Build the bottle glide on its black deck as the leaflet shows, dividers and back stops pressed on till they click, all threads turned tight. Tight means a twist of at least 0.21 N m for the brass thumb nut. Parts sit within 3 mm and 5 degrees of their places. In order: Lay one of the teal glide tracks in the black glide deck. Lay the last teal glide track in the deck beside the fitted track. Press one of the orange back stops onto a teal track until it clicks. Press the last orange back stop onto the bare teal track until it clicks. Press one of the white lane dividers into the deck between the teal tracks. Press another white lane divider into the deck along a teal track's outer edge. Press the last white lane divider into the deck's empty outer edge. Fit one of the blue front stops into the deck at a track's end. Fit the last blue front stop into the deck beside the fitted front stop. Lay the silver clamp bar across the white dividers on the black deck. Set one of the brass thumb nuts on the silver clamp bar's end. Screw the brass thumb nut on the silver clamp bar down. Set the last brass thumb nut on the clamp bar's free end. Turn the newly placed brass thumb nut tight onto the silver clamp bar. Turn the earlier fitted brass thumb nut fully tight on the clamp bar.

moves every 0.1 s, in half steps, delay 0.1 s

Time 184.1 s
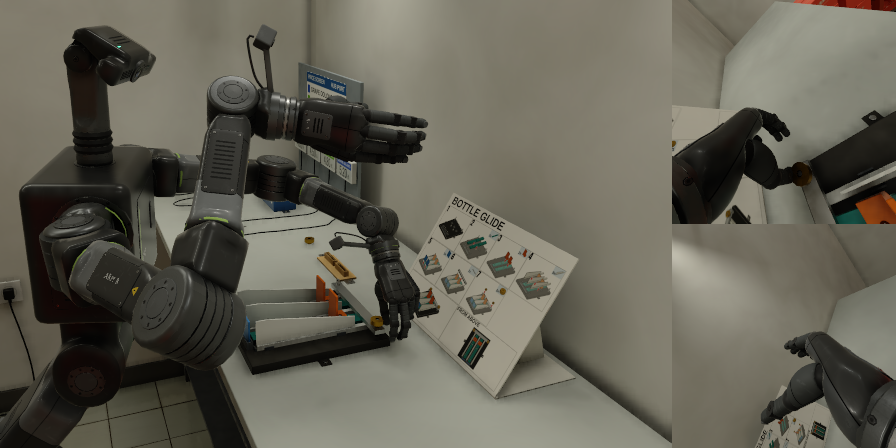C520 R524543481575511565564508424096t515488623i521606624m504606625r487607622l472604602e464586410 L535664545501600500462500592044t506481623i524422626m507423625r490460566l478461559e469606618

L473500501500488500500t515499501
L478500513500488500500t511505501
L483502520500488500500t506508502
L492500522500488500500t501508501
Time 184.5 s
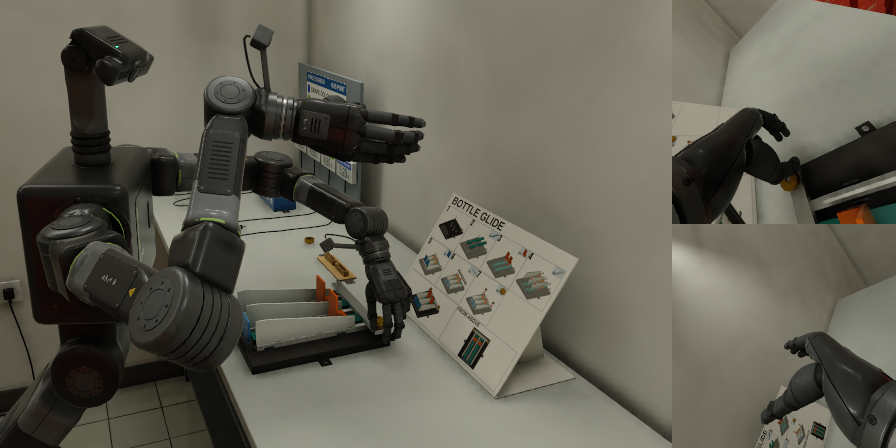C520 R523542481575511565564508424096t515488623i521606624m504606625r487607622l472604602e464585410 L530664545500600500455500589039t522476623i524422626m507423625r490460566l478461559e467605621

L497500521500490500500t497508501
L502500523500490500500t495509501
L506498524500490500500t493508501
L512498520500490500500t492507500
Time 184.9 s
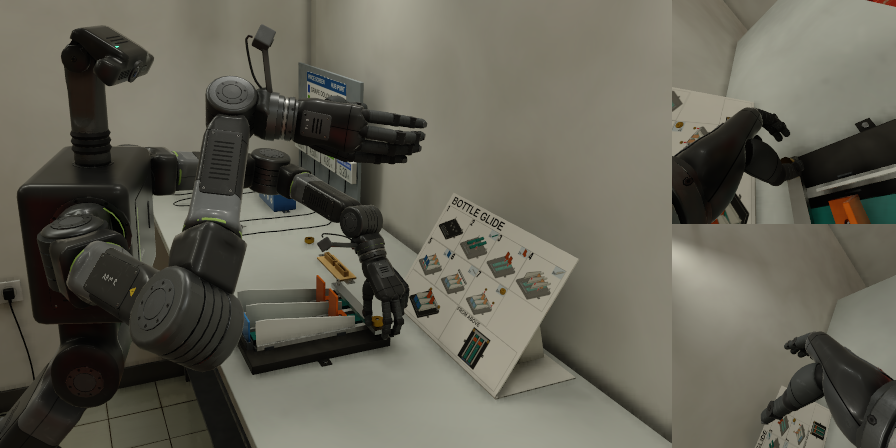C520 R524543481575511565564508424096t515488623i521606624m504606625r487607622l472604602e464586410 L530665548500600500448500585046t524483624i524422626m507423625r490460566l478461559e465604624

L518496518500490500500t490504500
L522496511500490500500t489500499
L521496503500490497500t490496499
L520496496500490497500t493494499
